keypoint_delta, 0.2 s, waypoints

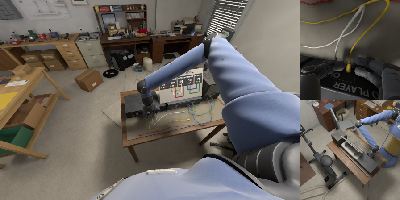R 14 764 506, 13 98 17, -95 17 -26, 24, tips 0 -24 158, 15 22 160, -15 24 160. Base. Camera 809, 0 75 66, 100 0 0

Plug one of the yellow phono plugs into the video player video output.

R501499499504500501495502499t500500500i500500500m500502500 B500500500
